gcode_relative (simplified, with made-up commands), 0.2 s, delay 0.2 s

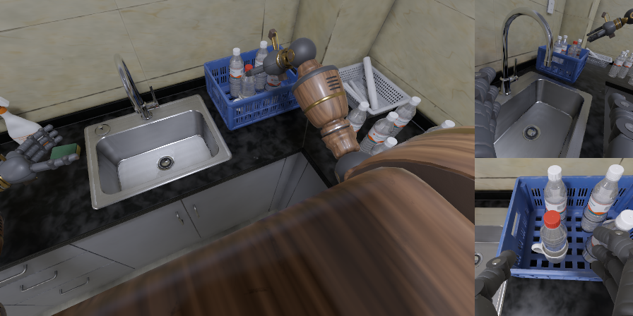R 739 -409 1086, 75 6 -66, 10 -100 2, 91, tips 0 -55 145, 23 53 147, 0 53 147, -23 54 146. L 683 273 1066, 40 -91 -7, -91 -41 12, 126, tips 0 76 145, 23 -74 147, 0 -74 147, -23 -74 147. Camera 115 -29 1594, 50 -23 -83, -41 -91 0

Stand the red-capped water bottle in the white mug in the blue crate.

T1 G91 G1 X-8.7 Y0.7 Z9.8 A0.0 B0.0 C0.0 S91.4
T2 G91 G1 X-1.8 Y1.6 Z0.3
